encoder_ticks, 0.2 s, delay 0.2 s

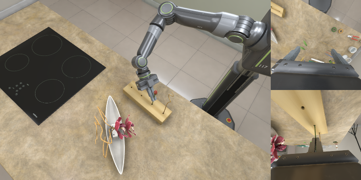R joints -25 83 89 139 -51 -90, 393 -517 109, 46 59 -67, -79 61 0, 3. L joints 119 -4 3 25 -115 28, 622 -47 481, 0 0 -100, 0 100 0, 110. Torso joints 822. Camera 895 -477 979, -50 -14 -85, -34 94 4
1759,2990,3064,3634,1463,1019,3,3407,2004,2084,2333,740,2370,110,822

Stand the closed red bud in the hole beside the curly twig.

1776,2960,3054,3596,1450,1031,4,3409,2004,2082,2333,741,2369,110,822
